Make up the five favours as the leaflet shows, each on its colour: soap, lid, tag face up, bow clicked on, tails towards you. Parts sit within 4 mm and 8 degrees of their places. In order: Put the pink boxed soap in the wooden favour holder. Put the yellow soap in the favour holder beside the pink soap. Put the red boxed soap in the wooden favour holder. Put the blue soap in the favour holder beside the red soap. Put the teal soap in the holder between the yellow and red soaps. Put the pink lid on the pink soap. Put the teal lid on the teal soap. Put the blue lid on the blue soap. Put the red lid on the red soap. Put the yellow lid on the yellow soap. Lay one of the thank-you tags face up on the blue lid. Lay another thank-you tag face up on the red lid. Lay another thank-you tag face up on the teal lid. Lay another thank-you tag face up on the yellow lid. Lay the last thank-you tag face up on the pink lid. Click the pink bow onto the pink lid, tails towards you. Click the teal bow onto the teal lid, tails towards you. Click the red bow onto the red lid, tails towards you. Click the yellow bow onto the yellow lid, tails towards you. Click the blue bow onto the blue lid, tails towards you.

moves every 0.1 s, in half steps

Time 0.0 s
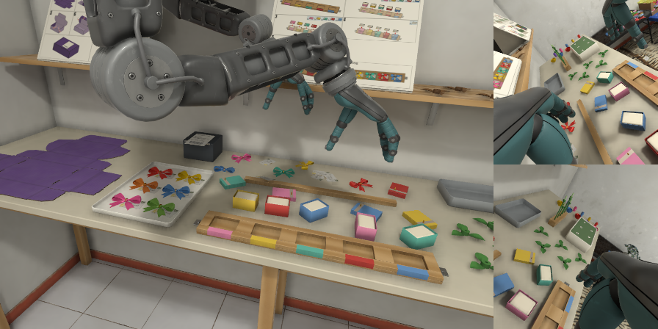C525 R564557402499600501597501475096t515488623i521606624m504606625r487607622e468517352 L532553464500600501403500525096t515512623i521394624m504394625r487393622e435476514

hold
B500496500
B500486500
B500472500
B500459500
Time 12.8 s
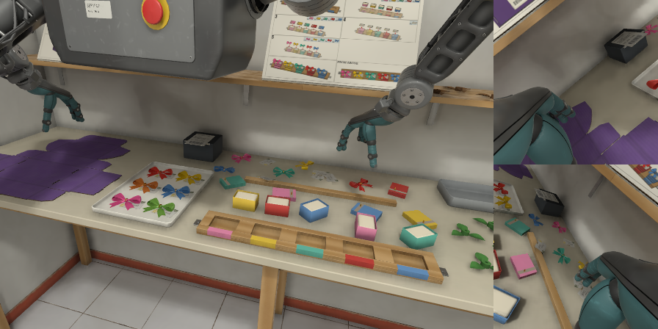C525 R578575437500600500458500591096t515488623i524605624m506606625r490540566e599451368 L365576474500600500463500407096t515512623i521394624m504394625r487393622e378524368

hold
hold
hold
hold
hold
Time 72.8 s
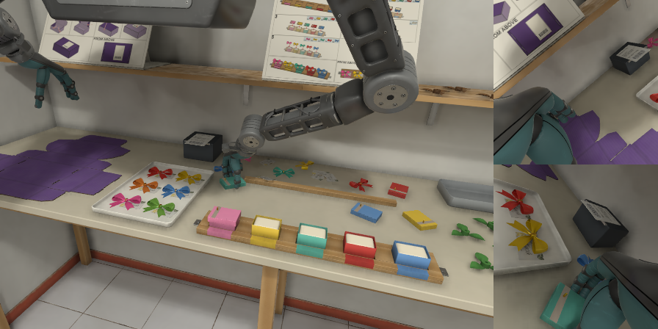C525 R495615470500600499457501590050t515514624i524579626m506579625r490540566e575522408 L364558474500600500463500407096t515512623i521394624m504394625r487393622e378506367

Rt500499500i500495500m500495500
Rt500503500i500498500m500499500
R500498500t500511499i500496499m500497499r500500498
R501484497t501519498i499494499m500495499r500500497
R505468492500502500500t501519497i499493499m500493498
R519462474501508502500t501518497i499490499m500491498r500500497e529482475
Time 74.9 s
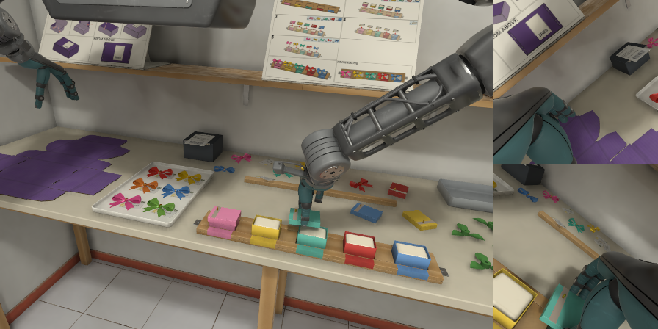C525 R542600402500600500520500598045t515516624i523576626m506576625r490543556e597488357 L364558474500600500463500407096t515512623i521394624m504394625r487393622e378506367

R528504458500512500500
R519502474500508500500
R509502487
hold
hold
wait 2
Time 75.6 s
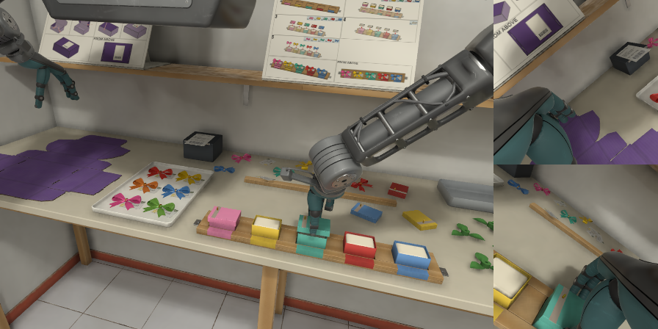C525 R545601397500600500525500597045t515516624i523576626m506576625r490543556e598485355 L364558474500600500463500407096t515512623i521394624m504394625r487393622e378506367

hold
R501500502
hold
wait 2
R501506502501500509500
R503510501502502515500
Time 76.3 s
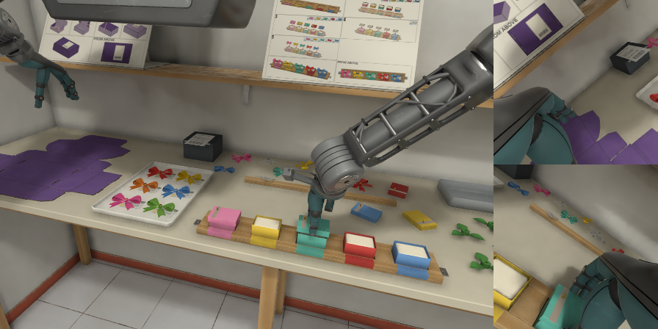C525 R545601397496600501525500597045t515516624i523576626m506576625r490543556e598485355 L364558474500600500464500407096t515512623i521394624m504394625r487393622e378506367

R504510502502502515500
R501510502502500511500
R500512500
R498512501
R500512500
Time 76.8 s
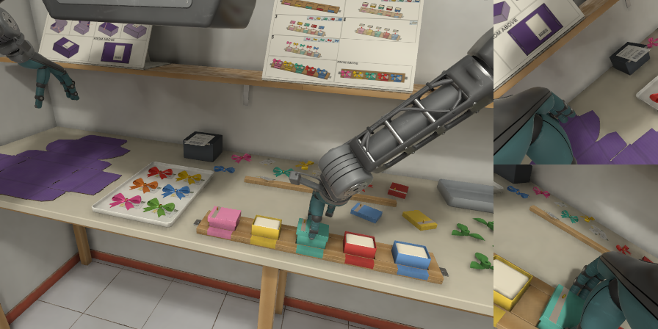C525 R545604397490599502525501597045t515516624i523576626m506576625r490543556e598485355 L364558474500600500464500407096t515512623i521394624m504394625r487393622e378506367

R500510500t502518497
hold
hold
hold
R500504500
R500508500
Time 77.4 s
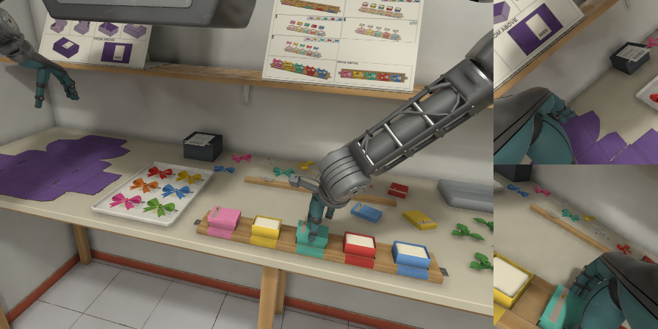C525 R545605397490599502525501597045t515516624i523576626m506576625r490543556e597486355 L364558474500600500463500407096t515512623i521394624m504394625r487393622e378506367

R500510500
R500508500t501514498i500493499m500494499
R500508500t500505500i500498500m500498500
Rt500499500i500502500m500501500
Rt500497500i500504500m500504500
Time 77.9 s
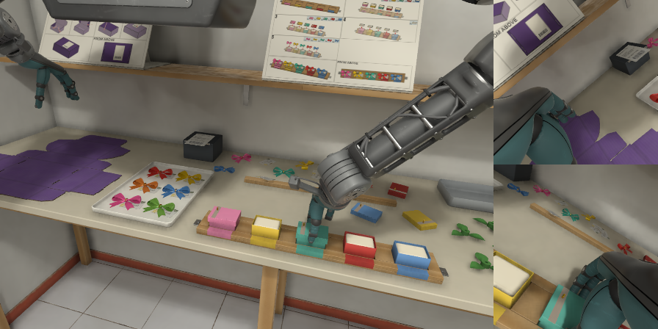C525 R545607397490599502525501597047t515514625i524577626m506576625r490543556e597487356 L364558474500600500463500407096t515512623i521394624m504394625r487393622e378506367

Rt500496500i500505500m500505500
Rt500493500i500508500m500509500r500498504
Rt500496500i500506500m500506501r500497506
Ri500503500r500498508
hold
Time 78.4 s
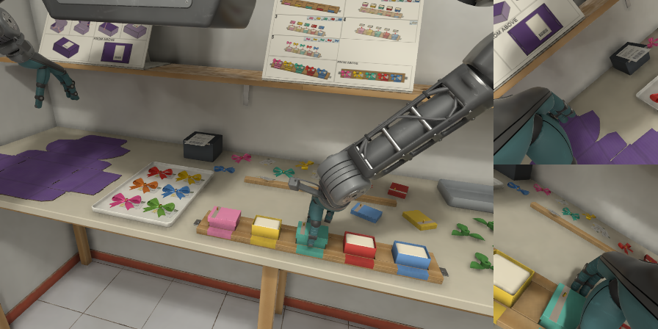C525 R545607397490599502525501597062t515508625i524585626m506585626r490540561e597488356 L364558474500600500464500407096t515512623i521394624m504394625r487393622e378506367

Rr500500504
R500498500
R503484501500502500500
R508470505t500499500i500502500m500501500r500500501
R525468517499506498500
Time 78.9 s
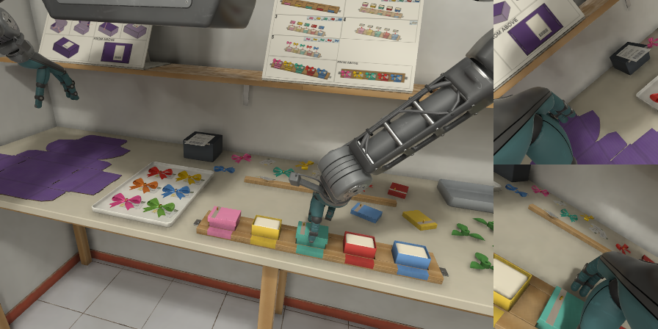C525 R546604398490599502526501596062t515508625i524585626m506585626r490540565e598485355 L364558474500600500463500407096t515512623i521394624m504394625r487393622e378506367

R546476532501512497500i500501500
R565488546500518496500
R576498553500520496500
R584506558500520496500
R587512559497522495500
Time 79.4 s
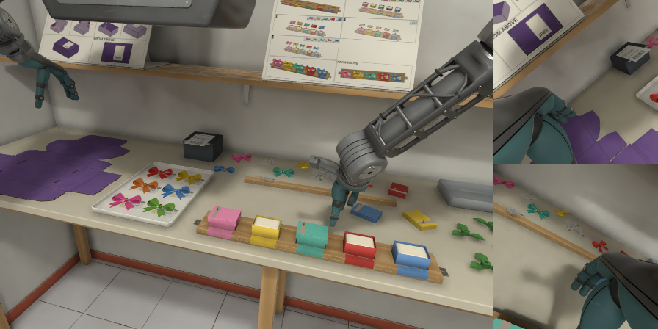C525 R561601408493600503539500592064t515507625i524586626m506586626r490540566e600479356 L364558474500600500463500407096t515512623i521394624m504394625r487393622e378506367

R585514560497522495500
R583516561498522494500
R581516557498522494500
R575516552498520497500e502518522
R563514543498516497500e502516522
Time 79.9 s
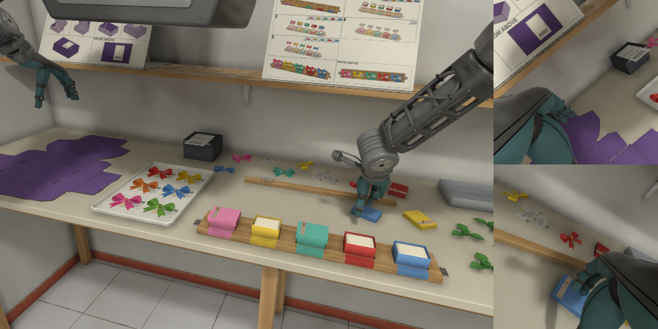C525 R585606425498600501558501581064t515507625i524586626m506586626r490540566e600483361 L364558474500600500463500407096t515512623i521394624m504394625r487393622e378506367

R551512536498512497500
R534510524498510497500
R522508517499506498500
hold
R504500502
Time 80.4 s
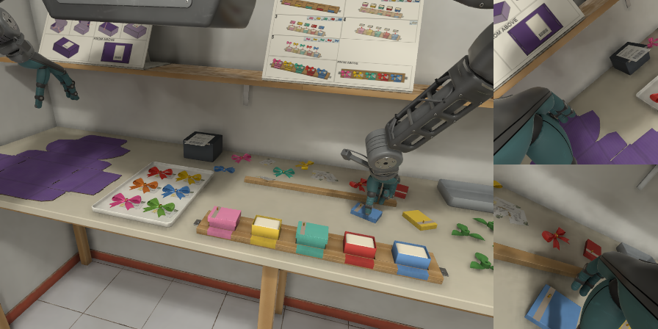C525 R594609431499600499564501577064t515507625i524586626m506586626r490540566e600486364 L364558474500600500464500407096t515512623i521394624m504394625r487393622e378506367

hold
hold
R493504507
R484510512
R484520512
R493528507t500505500i500496500m500495500
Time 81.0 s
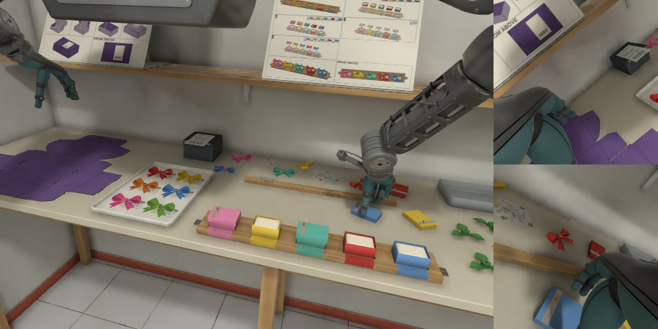C525 R592611433499600500564501577064t515507625i524586626m506586626r490540566e600489365 L364558474500600500464500407096t515512623i521394624m504394625r487393622e378506367

R497526502
R498520501i500496500m500495500
R500510500t500504500i500495500m500494500
Rt500504500m500494500
Ri500495500m500494500
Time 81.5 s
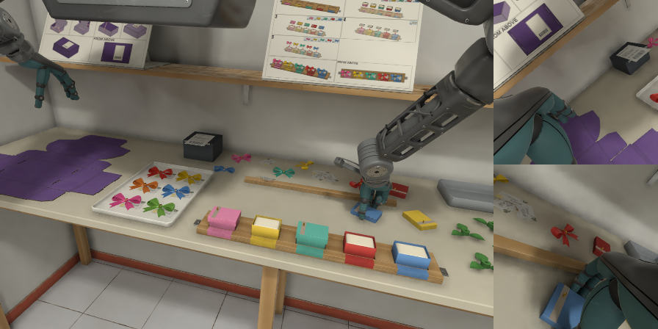C525 R591615433500600500564501577050t515513625i524579626m506578626r490540566e599493366 L364558474500600500463500407096t515512623i521394624m504394625r487393622e378506367

Rt500499500i500495500m500499500
Ri500494500m500500499
R499498498t500503500i500499500m500497499
R500486493502498499500t500511499i500497499m500494498r500500498
R503474482502496499500t501519498i499495499m500491498r500500497
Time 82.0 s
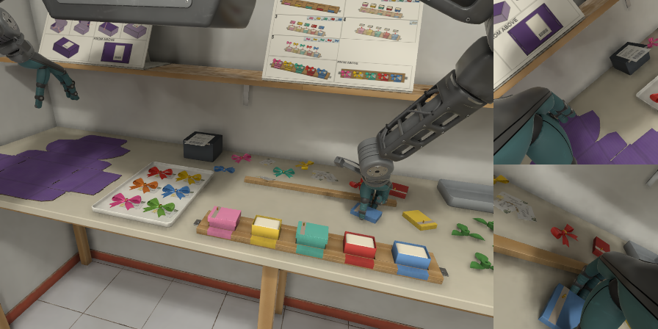C525 R591615433500600500564501577049t515512625i524576626m506576625r490540566e599491366 L364558474500600500464500407096t515512623i521394624m504394625r487393622e378506367

R506468461500490500500t501519497i499493499m500491498
R507468441500484500500t501519497i499491499m500490498r500500497
R509468421500480500500m499489498r500500497
R510468408498478501500
R513466402498474501500r500500497
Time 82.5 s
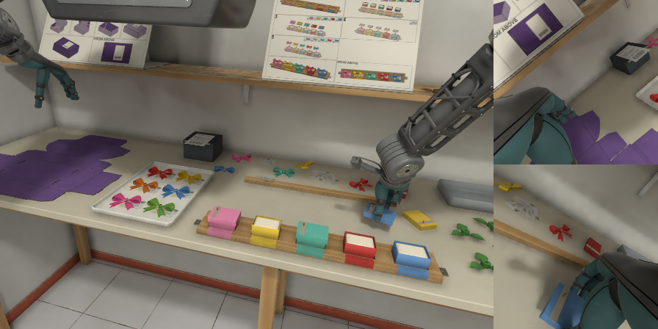C525 R593605416500600500551500586045t516515624i523576626m506575626r490540561e601477358 L364558474500600500463500407096t515512623i521394624m504394625r487393622e378506367

R512468400500474500500
R511478401500474500500m500490497r500501497
R510490408500476500500
R509498421498480501500
R507504436499484503500r500501498
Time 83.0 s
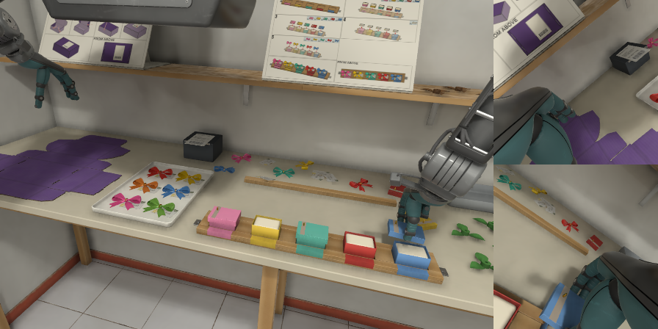C525 R596600391500600500531500595045t516515625i523576626m506575625r490541557e600464354 L364558474500600500463500407096t515512623i521394624m504394625r487393622e378506367

R505506456501488502500
R503506472500492500500
R502502485r500501499
hold
hold
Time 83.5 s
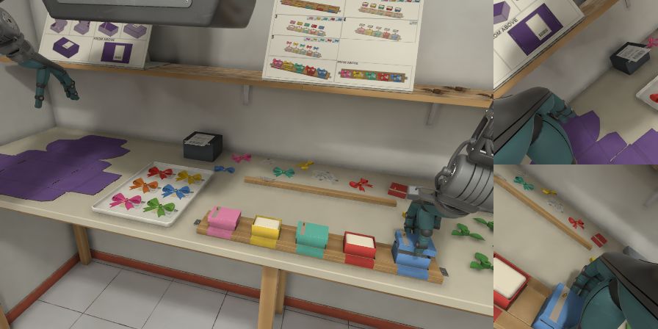C525 R597601384500600500525500597045t516515625i523576626m506575625r490542556e600464353 L364558474500600500463500407096t515512623i521394624m504394625r487393622e378506367

hold
R500506504500498500500
R500510504
R502512503
R501510502
